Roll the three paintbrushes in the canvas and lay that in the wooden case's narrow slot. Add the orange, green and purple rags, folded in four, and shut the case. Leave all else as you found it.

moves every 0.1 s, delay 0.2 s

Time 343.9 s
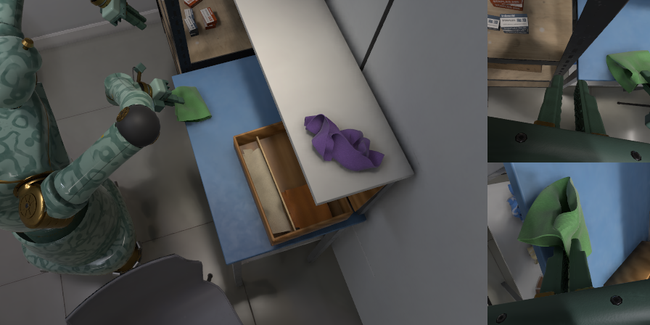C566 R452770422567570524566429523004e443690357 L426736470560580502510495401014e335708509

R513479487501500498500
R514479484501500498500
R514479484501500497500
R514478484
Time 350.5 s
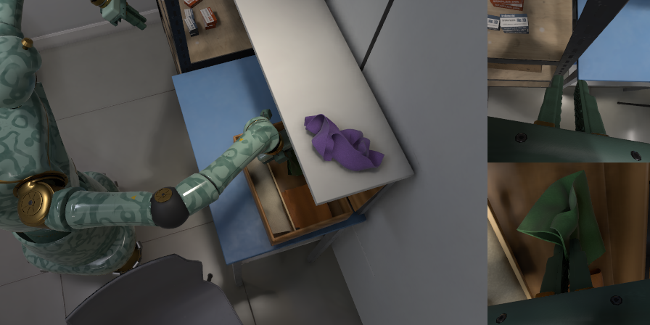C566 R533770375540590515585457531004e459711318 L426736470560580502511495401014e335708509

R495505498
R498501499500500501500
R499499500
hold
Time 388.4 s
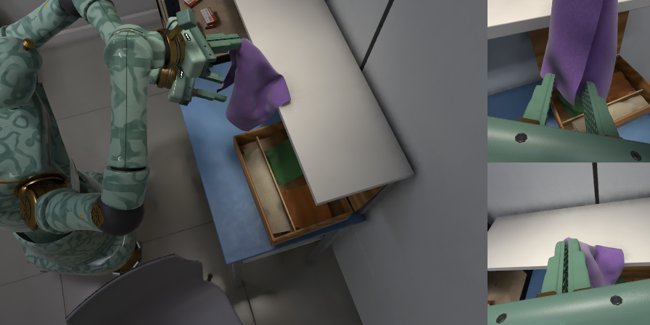C566 R497655385583538542545500411002e441679306 L491703389592538494484522404032e396690450

L499499501500500500492
hold
L499500501
hold
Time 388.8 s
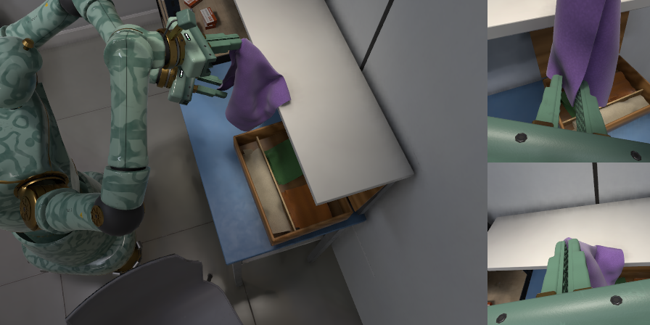C566 R497655385583537542545500411002e441679306 L490703389592538494484522404016e396690450

hold
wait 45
L500499500500500500492
hold
L499499500
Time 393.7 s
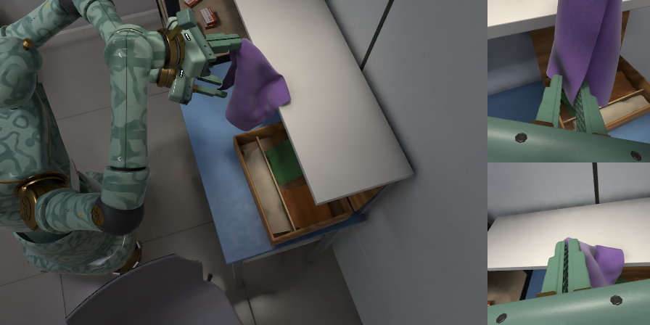C566 R497655385583537542545500411002e441679306 L490704390592538494484522404016e396690450

hold
hold
L499499500500500499495
hold
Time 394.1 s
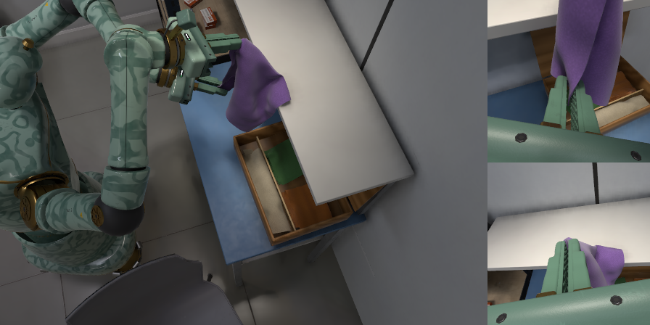C566 R497655385583537542545500411002e441679306 L490703390592538494484522404007e396690450

L499500501
hold
hold
hold
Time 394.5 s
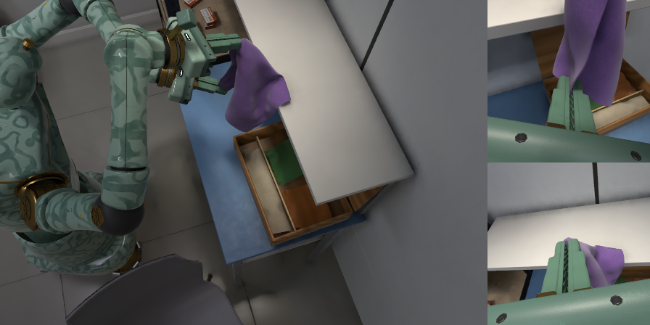C566 R497655385583537542545500411002e441679306 L490703390592537494484522404002e396690451

hold
hold
hold
hold
hold
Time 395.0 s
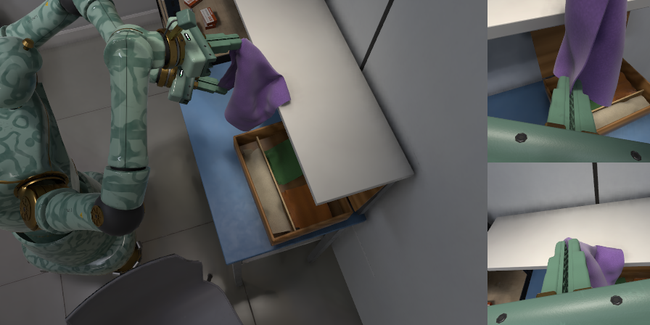C566 R497655385583537542545500411002e441679306 L490704390592537494484522404002e396690451

hold
R499503503503499502500 L493500502499498504500
R498506506507498505500 L487501504499497507500
R498508508509497506500 L484501505499497509500
R497508508508496506500 L484502505498497509500
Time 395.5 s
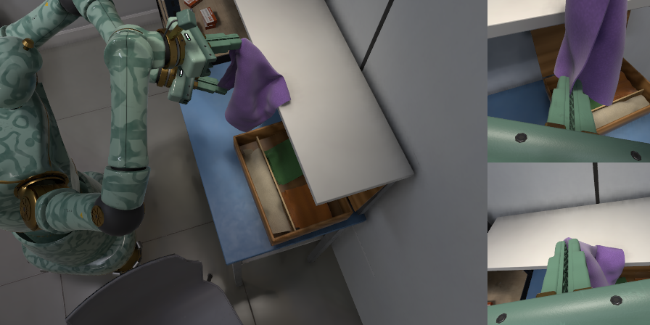C566 R497656386582538543546502411002e442680306 L490704390592539494485522404002e396690451

R498508508508496506500 L484502505498497509500
R498508508509497507500 L484502505498497509500
R498508508509497507500 L484501505499497509500
R498507508508497506500 L484501505499497509500
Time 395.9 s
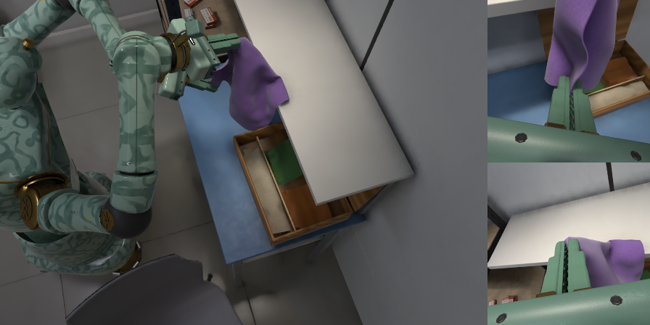C566 R497659389576539551549516414002e445684306 L483705393586550497486518403002e394687452

R497508508508497506500 L483502504499496509500
R497507508508497506500 L483502505498496510500
R498507507509497506500 L483501505498497509500
R498508507509497507500 L484501505498497509500
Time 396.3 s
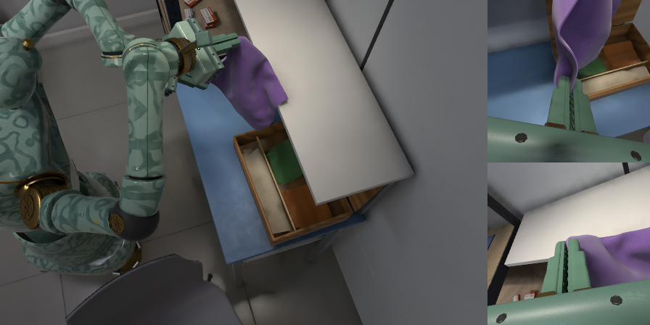C566 R496663393571539559550531420002e447688306 L477706395579561500489514402002e391684453

R497512508508497508500 L484503504498496509500
R496515509507497509500 L483504504498495509500
R495517509507497510500 L483504504498494509500
R495517509507496511500 L483504504498494509500
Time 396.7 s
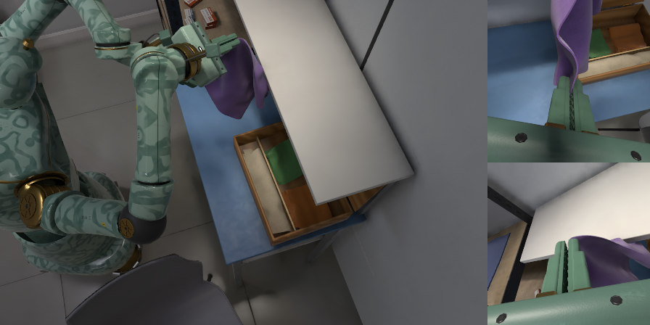C566 R495667396564538567550546426002e450693305 L470707397571571501492510401002e389681453

R495517508507496511500 L483504504498494509500
R495517508507496511500 L483504504498494508500
R495517509507497510500 L482504504497494508500
R495517509507497510500 L482504504497494509500
